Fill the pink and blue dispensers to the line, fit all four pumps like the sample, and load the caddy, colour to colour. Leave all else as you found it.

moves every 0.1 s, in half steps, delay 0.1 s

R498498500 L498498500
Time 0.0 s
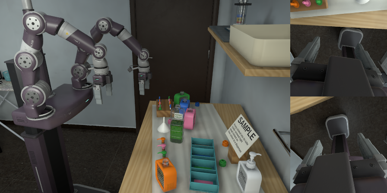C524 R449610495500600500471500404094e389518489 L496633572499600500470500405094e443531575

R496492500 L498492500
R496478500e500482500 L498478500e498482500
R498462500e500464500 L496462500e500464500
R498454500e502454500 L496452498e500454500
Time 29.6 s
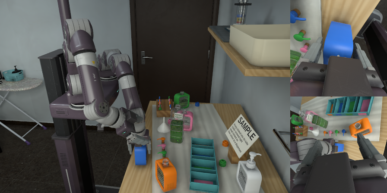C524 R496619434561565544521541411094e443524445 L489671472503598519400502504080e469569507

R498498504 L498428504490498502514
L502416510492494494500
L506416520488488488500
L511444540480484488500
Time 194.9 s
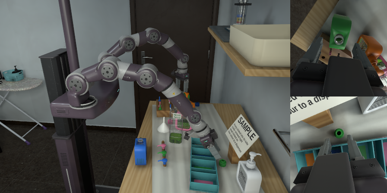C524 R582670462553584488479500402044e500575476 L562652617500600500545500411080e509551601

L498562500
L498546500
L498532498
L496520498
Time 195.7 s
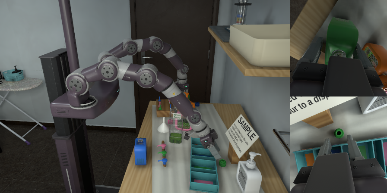C524 R582670462553584488479500402044e500575476 L562669617500600500545500411080e513564603

L498498500500500500460
L498498498500500500460
L498496498500500500490
L498496498500500498490
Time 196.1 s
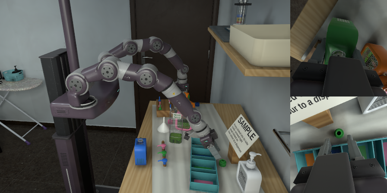C524 R582670462553584488479500402044e500575476 L562669617500600500545500411058e513564603

L498496498500500498490
hold
hold
hold
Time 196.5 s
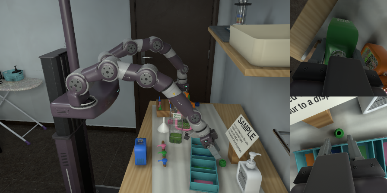C524 R582670462553584488479500402044e500575476 L562669617500600500545500411058e513564602

hold
hold
hold
hold
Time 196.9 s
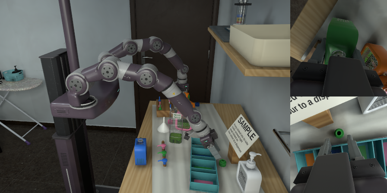C524 R582670462553584488479500402044e500575476 L562669617500600500545500411058e513564602

hold
hold
hold
hold
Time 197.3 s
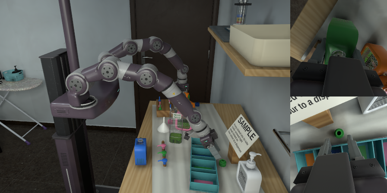C524 R582670462553584488479500402044e500575476 L562669617500600500545500411058e513564602

hold
hold
hold
hold
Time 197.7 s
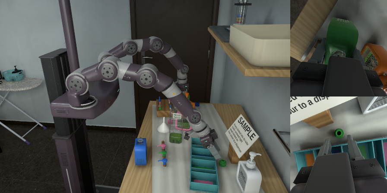C524 R582670462553584488479500402044e500575476 L562669617500600500545500411058e513564602

hold
hold
hold
hold
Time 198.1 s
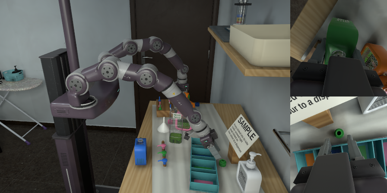C524 R582670462553584488479500402044e500575476 L562669617500600500545500411058e513564602

hold
hold
hold
hold
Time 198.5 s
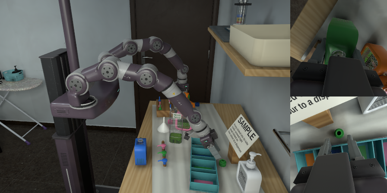C524 R582670462553584488479500402044e500575476 L562669617500600500545500411058e513564602

hold
hold
hold
hold
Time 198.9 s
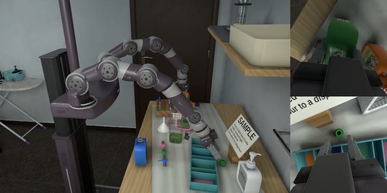C524 R582670462553584488479500402044e500575476 L562669617500600500545500411058e513564602

hold
hold
hold
hold
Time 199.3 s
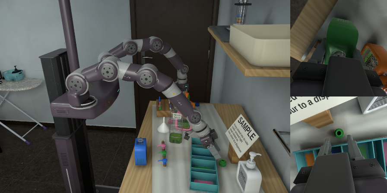C524 R582670462553584488479500402044e500575476 L562669617500600500545500411058e513564602

hold
hold
hold
hold
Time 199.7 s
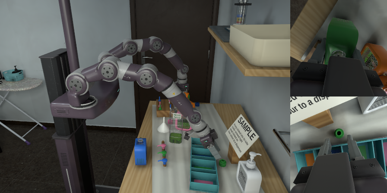C524 R582670462553584488479500402044e500575476 L562669617500600500545500411058e513564602

hold
hold
hold
L496466498
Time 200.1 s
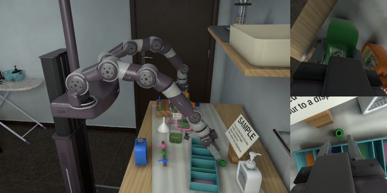C524 R582670462553584488479500402044e500575476 L562669617500600500545500411058e513564602

L496434498
L496406496500502500500
L492394492500504500500
L486390484502506498500
